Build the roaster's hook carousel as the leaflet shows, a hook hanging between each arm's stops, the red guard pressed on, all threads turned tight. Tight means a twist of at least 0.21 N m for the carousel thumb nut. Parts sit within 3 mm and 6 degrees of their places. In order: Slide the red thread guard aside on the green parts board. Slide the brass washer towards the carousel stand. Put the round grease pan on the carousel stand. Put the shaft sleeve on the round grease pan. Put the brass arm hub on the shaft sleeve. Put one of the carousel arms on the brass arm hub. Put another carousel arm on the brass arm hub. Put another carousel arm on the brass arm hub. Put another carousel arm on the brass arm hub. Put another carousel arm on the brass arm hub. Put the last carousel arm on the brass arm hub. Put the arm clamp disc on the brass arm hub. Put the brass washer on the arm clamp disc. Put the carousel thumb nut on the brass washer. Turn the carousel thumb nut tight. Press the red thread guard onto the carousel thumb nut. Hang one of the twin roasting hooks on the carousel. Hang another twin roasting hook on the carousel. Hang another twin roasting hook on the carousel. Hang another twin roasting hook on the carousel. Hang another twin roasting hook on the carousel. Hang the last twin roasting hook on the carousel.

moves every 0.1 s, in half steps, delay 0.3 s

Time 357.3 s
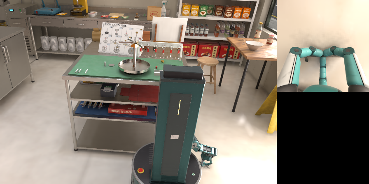C529 R664891613500600500522500403007t500490634i508505636m486508637e614796584

R500478498
R500476500
R500476500
R500482500
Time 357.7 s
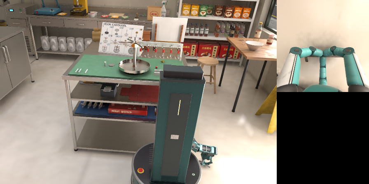C529 R664888613501600501522500403007t500490634i508505636m486508637e611798583

hold
hold
hold
hold
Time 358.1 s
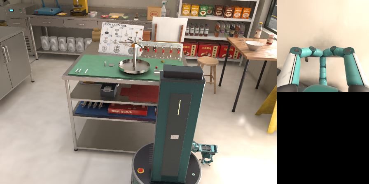C529 R664884613501600500522500403007t500490634i508505636m486508637e608800582

R500496500
R500492500
R500488500e500488500
R500480500e502476502
R502474500e502470502
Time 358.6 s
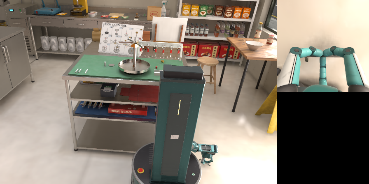C529 R664883613500600500522500403007t500490634i508505636m486508637e608801582

R500468500e500468500
R500462500e500462500
R500456500e498460500
R500452500e496462500
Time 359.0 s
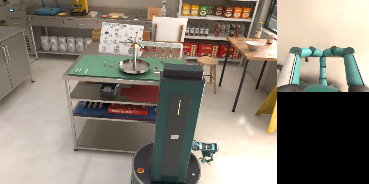C529 R664878612500600500522500403007t500490634i508505636m486508637e608797582

R500452500e496462498
R500454500e498462500
R500460500e500460500
R500462500e500460500
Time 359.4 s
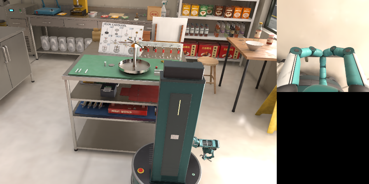C529 R664868613501600500522500403007t500490634i508505636m486508637e607789582

R500460500e500460500
R500458500e498460500
R500462500e500460500
R500464500e500460500
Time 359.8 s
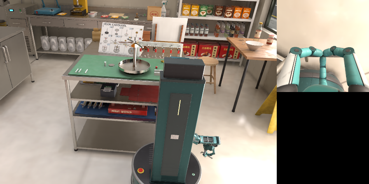C529 R664859613501600500522500403007t500490634i508505636m486508637e607780582

R500460500e498460500
R500458500e498460500
R500460500e500460500
R500462500e500460500
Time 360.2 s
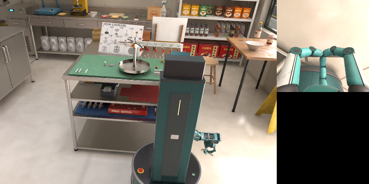C529 R664851613501600500522500403007t500490634i508505636m486508637e607771582

R500462500e500460500
R500460500e500460500
R500460500e500460500
R500460500e500460500
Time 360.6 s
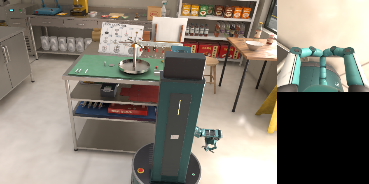C529 R664842613501600500522500403007t500490634i508505636m486508637e607763582

R500458500e498460500
R500458500e498460500
R500460500e498460500
R500460500e500460500
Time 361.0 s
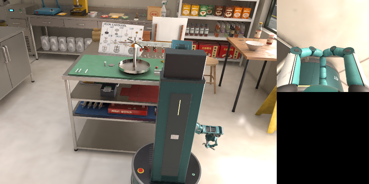C529 R664834613501600500522500403007t500490634i508505636m486508637e607754582

R500460500e500460500
R500460500e500460500
R500462500e500460500
R500462500e500460500
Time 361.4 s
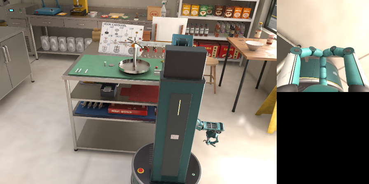C529 R664825613501600500522500403007t500490634i508505636m486508637e607745582

R500458500e500460500
R500460500e500460500
R500460500e500460500
R500458500e498460500
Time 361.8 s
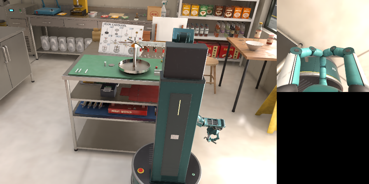C529 R664816613501600500522500403007t500490634i508505636m486508637e607737582

R500458500e498460500
R500462500e500460500
R500462500e500460500
R500460500e500460500
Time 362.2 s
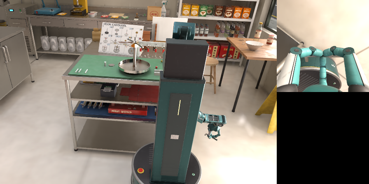C529 R664807613501600500522500403007t500490634i508505636m486508637e607728582

R500460500e500460500
R500462500e500460500
R500462500e500460500
R500458500e498460500
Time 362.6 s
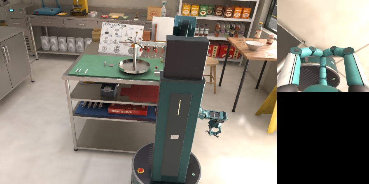C529 R664799613501600500522500403007t500490634i508505636m486508637e607719582

R500458500e500460500
R500464500e502458500
R500472500e504456502
R500478500e504464502
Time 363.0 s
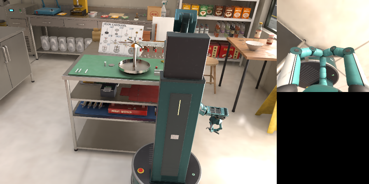C529 R664790613501600500522500403007t500490634i508505636m486508637e607711582

R500482500e502478500
Re498492500
R500496500
hold
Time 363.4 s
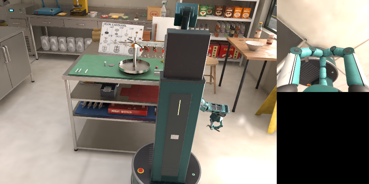C529 R664785612500600500522500403007t500490634i508505636m486508637e608702582

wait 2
R500496500
R500490500e498492500
R500484500e500484500
R500478500e500476500
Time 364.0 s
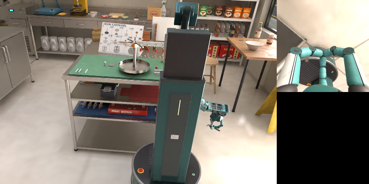C529 R664784612500600500522500403007t500490634i508505636m486508637e608701582

R500472500e500472500
R500466500e500466500
R500460500e498462500
R500454500e496462500
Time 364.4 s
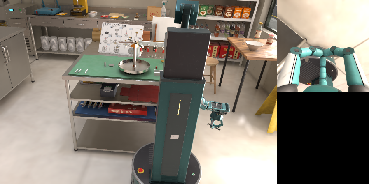C529 R664781612500600500522500403007t500490634i508505636m486508637e608698582

R500448500e494464499
R500452500e496462498
R500460500e500460500
R500462500e500460500
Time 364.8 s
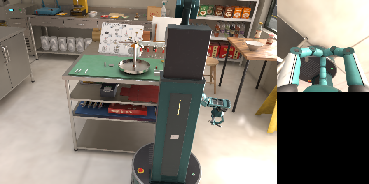C529 R664773613501600500522500403007t500490634i508505636m486508637e607690582

R500460500e500460500
R498460500e498460500
R498458500e498460500
R500458500e500460500
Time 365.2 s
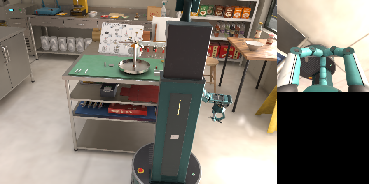C529 R664762613501600500522500403007t500490634i508505636m486508637e607682582

R500460500e500460500
R500462500e500460500
R500462500e500460500
R500462500e502460500
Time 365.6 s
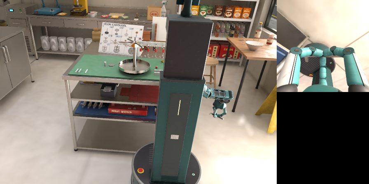C529 R664753613500600500522500403007t500490634i508505636m486508637e607673582

R500458500e500460500
R500456500e500460500
R500458500e500460500
R500462500e500460500
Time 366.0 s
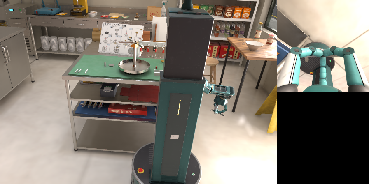C529 R664745613501600500522500403007t500490634i508505636m486508637e607664582

R500460500e500460500
R500460500e500460500
R500460500e500460500
R500460500e500460500
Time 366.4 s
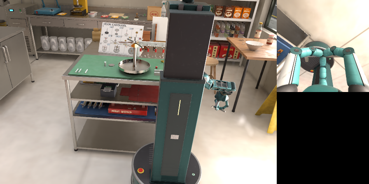C529 R664736613501600500522500403007t500490634i508505636m486508637e607656582

R500460500e500460500
R500462500e500460500
R500462500e500460500
R500458500e498460500
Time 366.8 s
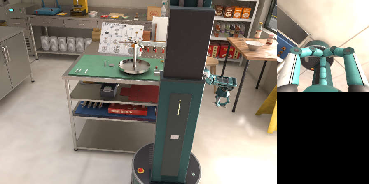C529 R664728613501600500522500403007t500490634i508505636m486508637e607647582

R500458500e498460500
R500462500e500460500
R500460500e500460500
R500460500e500460500
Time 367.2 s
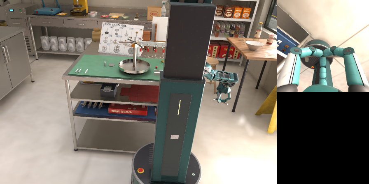C529 R664719613501600500522500403007t500490634i508505636m486508637e607638582

R500460500e500460500
R500460500e500460500
R500460500e500460500
R500460500e498460500
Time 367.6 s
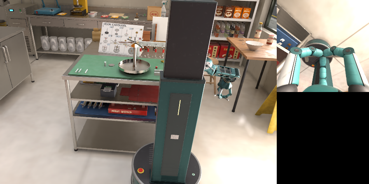C529 R664710613501600500522500403007t500490634i508505636m486508637e607630582

R500460500e500460500
R498458500e498460500
R500458500e498458500
R500458500e500458500
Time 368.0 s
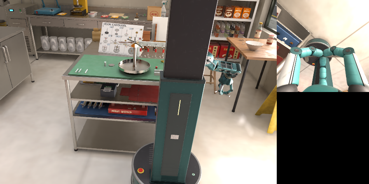C529 R664702613501600500522500403007t500490634i508505636m486508637e607621582

R500458500e500460500
R500462500e500460500
R500468500e502460500
R500472500e504458502
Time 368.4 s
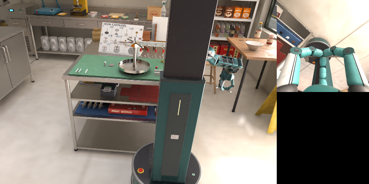C529 R664693613501600500522500403007t500490634i508505636m486508637e607612582

R500478500e504468502
R500486500e502482500
Re498494500
hold
